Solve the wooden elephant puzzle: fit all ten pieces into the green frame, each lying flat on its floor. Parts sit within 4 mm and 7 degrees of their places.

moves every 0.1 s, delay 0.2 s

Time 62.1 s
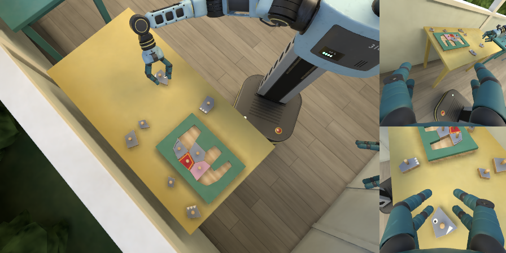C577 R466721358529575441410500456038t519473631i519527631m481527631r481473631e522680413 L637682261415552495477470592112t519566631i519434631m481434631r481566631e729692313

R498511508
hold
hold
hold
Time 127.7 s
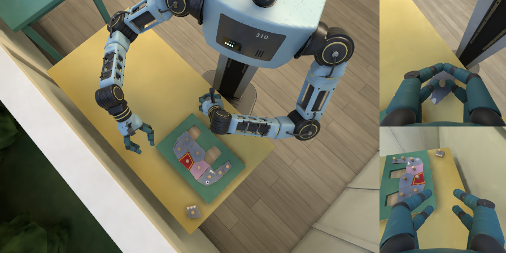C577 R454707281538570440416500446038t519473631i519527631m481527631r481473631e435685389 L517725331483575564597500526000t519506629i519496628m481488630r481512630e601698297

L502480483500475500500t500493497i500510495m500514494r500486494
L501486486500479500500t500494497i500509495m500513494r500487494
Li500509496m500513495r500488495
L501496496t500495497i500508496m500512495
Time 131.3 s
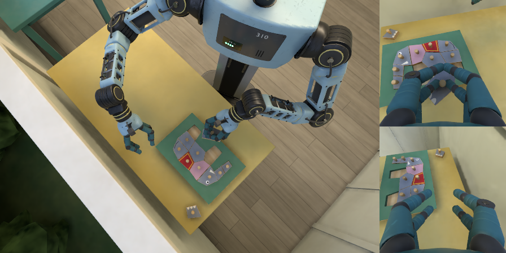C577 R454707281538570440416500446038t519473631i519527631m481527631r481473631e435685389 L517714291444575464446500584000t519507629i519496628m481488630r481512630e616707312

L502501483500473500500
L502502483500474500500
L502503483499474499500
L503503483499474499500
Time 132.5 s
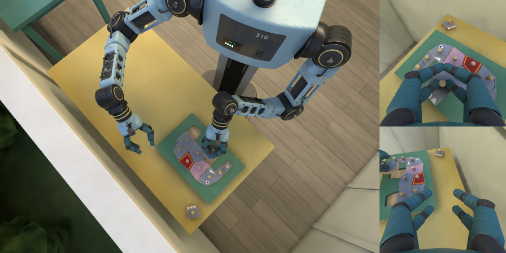C577 R454707281538570440416500446038t519473631i519527631m481527631r481473631e435685389 L519720273493575434401500511000t519507629i519496628m481488630r481512630e592712322

L502518496e490504522
L502513498e494503517
L501507500
hold
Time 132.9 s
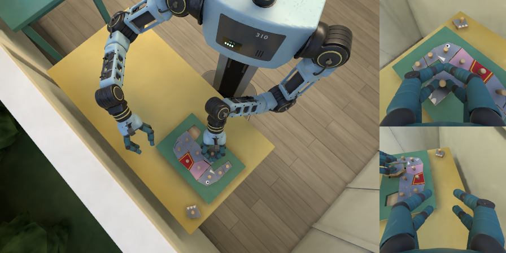C577 R454707281538570440416500446038t519473631i519527631m481527631r481473631e435685389 L520725271498575434400500502000t519507629i519496628m481488630r481512630e588713329

hold
hold
L502502500
L503504500
L502506500500500499500
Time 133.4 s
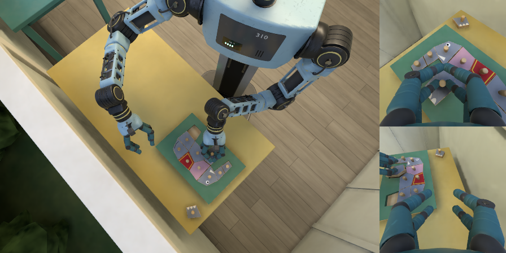C577 R454707281538570440416500446038t519473631i519527631m481527631r481473631e435685389 L520726271498575434400500503000t519507629i519496628m481488630r481512630e588714331

L502505500
L500503500
hold
L500500500
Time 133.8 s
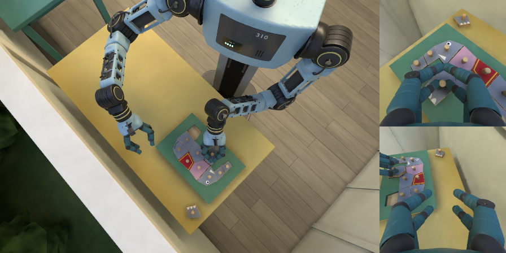C577 R454707281538570440416500446038t519473631i519527631m481527631r481473631e435685389 L520728271499575434400501503000t519507629i519496628m481488630r481512630e588714331

L500500500
L500502500
L500503500
L501505501
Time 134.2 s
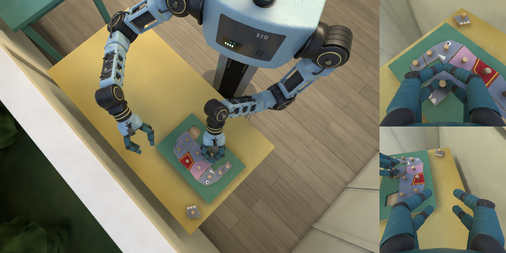C577 R454707281538570440416500446038t519473631i519527631m481527631r481473631e435685389 L519728271499575434400501503000t519507629i519496628m481488630r481512630e588714331

L502505501
L502505501
L502504501
L502503501
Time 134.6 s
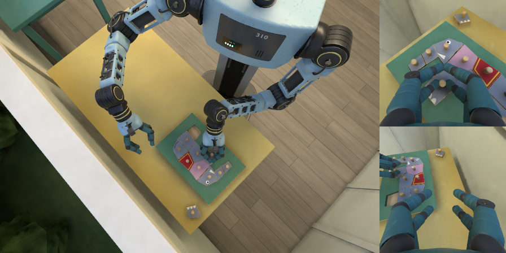C577 R454707281538570440416500446038t519473631i519527631m481527631r481473631e435685389 L519730271499575434400501503000t519507629i519496628m481488630r481512630e588714331

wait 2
Lm500514494r500486494
Lt500497498i500505497m500510496r500490496
Lt500505501i500494501m500501499r500499499
Lt500510502i500487502m500494501r500505501
Lt500510502i500487503m500494501r500506501
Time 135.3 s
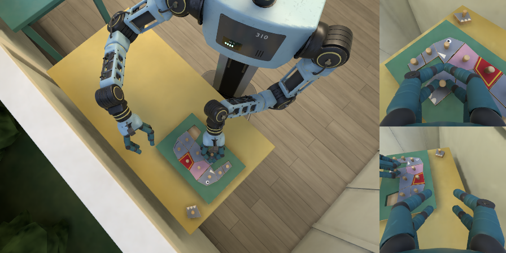C577 R454707281538570440416500446038t519473631i519527631m481527631r481473631e435685389 L520731271499575434400501503000t519508629i519495628m481488630r481512630e589714332

Li500490502m500494501r500506501
Lr500506501
Lm500497501r500506501
R501500500 L501499500
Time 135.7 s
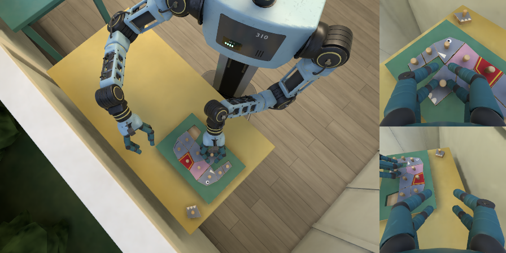C577 R454707281538570440416500446038t519473631i519527631m481527631r481473631e435685388 L520731271499575434400501503020t519518631i519482631m481482631r481518630e589714332

L501495500
L501489500t500506500i500494500m500492500r500510501
L501481501t500509500i500491500m500491500r500510501e492498502
L500475500m500493500r500506500e488498506
L499474494499502500500m500497500r500502500e486497503
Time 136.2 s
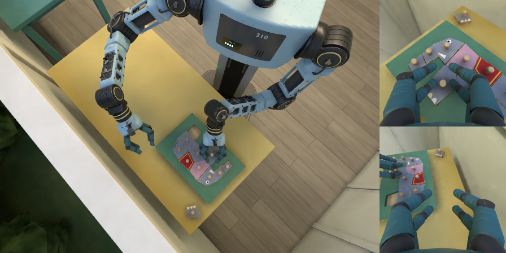C577 R454708281538570440416500446038t519473631i519527631m481527631r481473631e435685388 L520729271499575434400501503026t519521631i519479631m481478631r481524631e588714332

L496476486499503500500e486495495
L492480472498505500500r500499500e487493484
L487484460498507501500e487491475
L484488450497509501500e488489469
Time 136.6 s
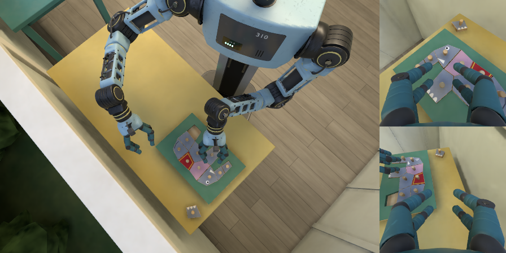C577 R454708281538570440416500446038t519473631i519527631m481527631r481473631e435685388 L518721267497575434400501505038t519527631i519473631m481473631r481528631e584712331

L481490444497511501500e490486464
L481492441496512501500e493483460
L481494440496512501500e494481460
L481496439496512502500e493479462
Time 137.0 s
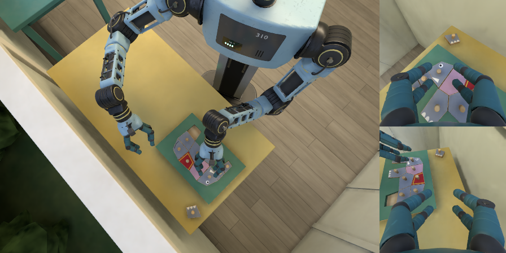C577 R454708281538570440416500446038t519473631i519527631m481527631r481473631e435685389 L513718253491573433401501514038t519527631i519473631m481473631r481527631e580708320

L481498439497512502500e491478465
L481502439497512502500e490476467
L482506441497511502500e490474469
L484512448497510503500
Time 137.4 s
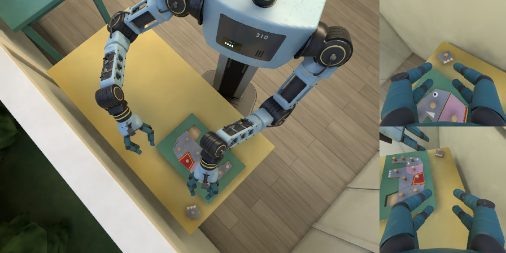C577 R454708281538570440416500446038t519473631i519527631m481527631r481473631e435685389 L506717233482571432404501526039t519527631i519473631m481473631r481527631e576701309

L488517458497508503500
L492520472498506502500
L496519484498504501500
L499513493
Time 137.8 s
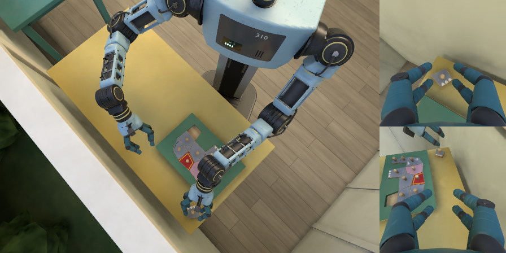C577 R454708281538570440416500446038t519473631i519527631m481527631r481473631e435685389 L500722216474569432407500536039t519527631i519473631m481473631r481527631e573694302

hold
hold
hold
hold
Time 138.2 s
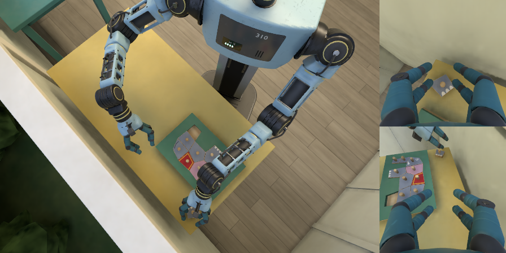C577 R454708281538570440416500446038t519473631i519527631m481527631r481473631e435685389 L499725214472568432408501538039t519527631i519473631m481473631r481527631e573694301

L501507500t500495500i500505500m500505500r500494500
L501514500
L501520500t500495500i500505500m500505500r500494500
L501521500500501501500t500499500i500501500m500502500r500498500
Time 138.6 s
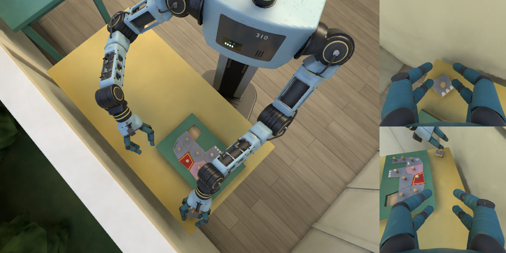C577 R454708281538570440416500446038t519473631i519527631m481527631r481473631e435685389 L499728214472568432408500538031t519523631i519476631m481477631r481523631e573694301

L501517500t500495499i500508498m500509498r500491498
L501512501t500495500i500505500m500505500r500494500
L501507501t500489500i500511500m500511500
L502504501t500494501m500504501r500496501
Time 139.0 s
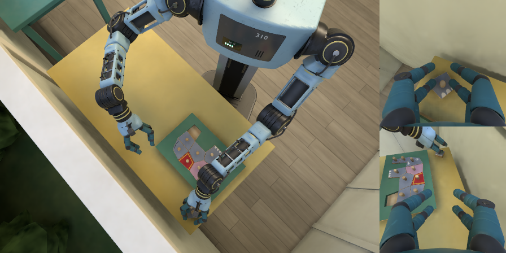C577 R454708281538570440416500446038t519473631i519527631m481527631r481473631e435685389 L499733214471568432408500539022t519519631i519481630m481482630r481517631e572694302

Lt500495500i500504500m500504500r500495500
Lt500499499m500502499r500498499
Lt500495498i500507497m500510496r500491496
Lt500491495i500514493m500517492r500484492
Lt500488494i500519490m500522489r500479489
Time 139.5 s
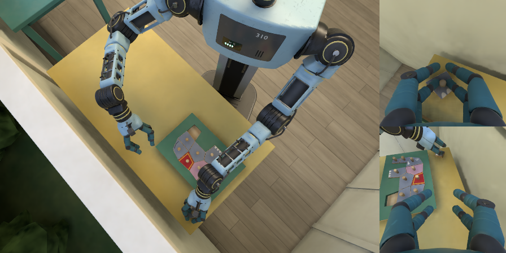C577 R454708281538570440416500446038t519473631i519527631m481527631r481473631e435685389 L499734214471568432408500539008t519512631i519488631m481487631r481514631e572694302

L501498501r500479489
L501490502t500492496i500513493m500521489r500479489
L501480504500501500500t500491496i500514492m500523488r500478488
L501468512500504500500r500477488
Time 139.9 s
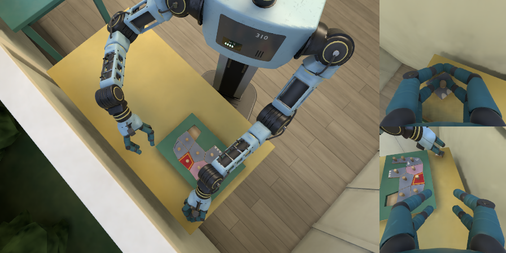C577 R454708281538570440416500446038t519473631i519527631m481527631r481473631e435685389 L499734214471568432408500539000t519506628i519495627m481489630r481512630e573694302

L502460523500508500500e515510503
L502458538500513500500e522517507
L502462548500517500500r500478489e525519510
L501475541500514500500i500514493m500522489
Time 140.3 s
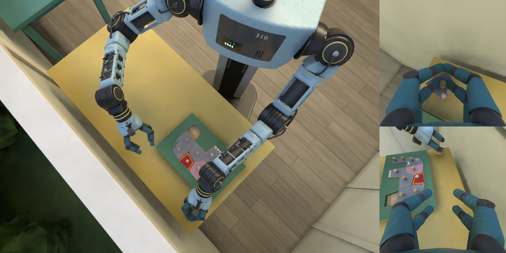C577 R454708281538570440416500446038t519473631i519527631m481527631r481473631e435685389 L499723220467568434411500545000t519506628i519495627m481489630r481512630e577697303

L501486526500509500500t500492496i500513493
hold
Lr500479489
Lm500521489
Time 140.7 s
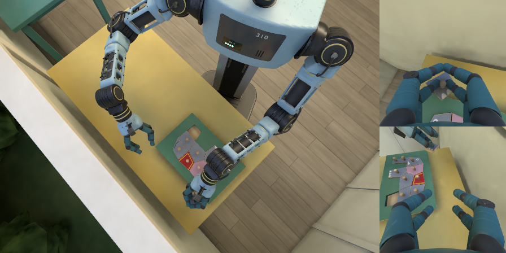C577 R454707281538570440416500446038t519473631i519527631m481527631r481473631e435685389 L499716230459568439417500555000t519506628i519495627m481489630r481512630e582701306

hold
L501498508500503500500
L501495520500507500500
L501493536500513500500
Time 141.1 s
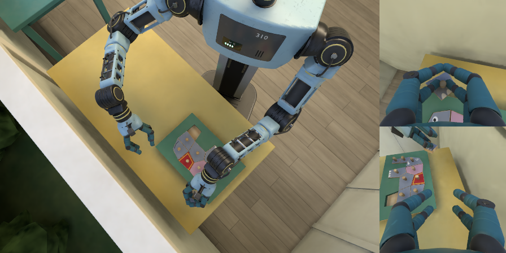C577 R454708281538570440416500446038t519473631i519527631m481527631r481473631e435685389 L499716230459568439417500556000t519506628i519495627m481489630r481512630e582702306

L502492550500518500500
L502493559500521500500e526514513
L501495565500523500500
L501497567501524500500
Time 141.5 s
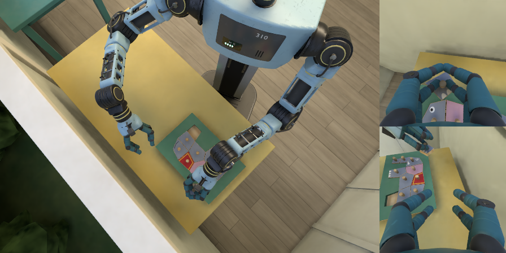C577 R454708281538570440416500446038t519473631i519527631m481527631r481473631e435685389 L499715241451568445425500567000t519506628i519495627m481489630r481512630e588706310

L501498568501525500500
L501499568501525500500
L501501568501525500500
L502504567501525500500e523505510
